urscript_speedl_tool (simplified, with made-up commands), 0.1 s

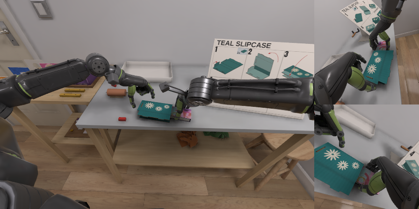R 90 390 395, -17 98 3, 16 -1 99, 51, tips 17 12 124, 20 78 125, 4 78 125, -13 78 121, -28 76 109. L -58 344 418, 20 98 -6, -85 14 -50, 53, tips 15 -1 125, 15 -93 125, 6 -44 74, -10 -40 66, -21 -39 60. Base. Head 21 41. Camera 1208, 0 66 75, 100 0 0

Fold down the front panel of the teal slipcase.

right: speedl(in_tool([0.000, 0.000, 0.000, 0.00, 0.00, 0.00]), a=5)
right: rq_move(157)
right: set_thumb([0.000, 0.000, 0.000])
right: set_index([0.000, 0.000, 0.000])
right: set_middle([0.000, 0.000, 0.000])
right: set_ring([0.000, 0.000, 0.000])
right: set_little([0.000, 0.000, 0.000])
left: speedl(in_tool([0.023, -0.019, 0.023, -0.03, 0.12, -1.16]), a=5)
left: rq_move(116)
left: set_thumb([0.000, 0.000, 0.000])
left: set_index([0.000, 0.000, 0.000])
left: set_middle([0.000, 0.000, 0.000])
left: set_ring([0.000, 0.000, 0.000])
left: set_little([0.000, 0.000, 0.000])
set_base([0.000, 0.000, 0.00])
set_head([0.00, 0.00])
